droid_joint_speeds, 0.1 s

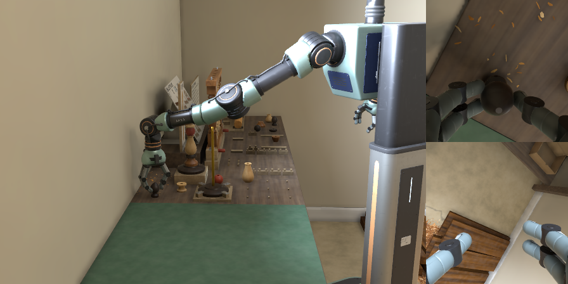R joints -6 40 113 33 -77 10, 483 -390 118, 42 -3 -91, 90 9 42, 55, tips 0 -37 146, 12 36 147, -12 36 147. L joints 22 54 34 51 -75 46, 370 722 38, 0 0 -100, -1 -100 0, 28, tips 0 24 145, 12 -21 147, -12 -21 147. Torso joints 731. Base. Camera -1291 1291 681, 87 -42 -26, -44 -90 -1

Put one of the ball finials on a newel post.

[-0.01, 0.01, 0.00, 0.00, 0.00, 0.01, 0.56, 0.000, 0.000, 0.000, 0.000, 0.000, 0.000, 0.000, 0.000, 0.000, -0.21, 0.12, 0.32, 0.17, -0.12, 0.16, 0.91, 0.000, -0.014, -0.012, 0.000, 0.018, -0.004, 0.000, 0.024, -0.004, 0.000, 0.000, 0.000, 0.00]
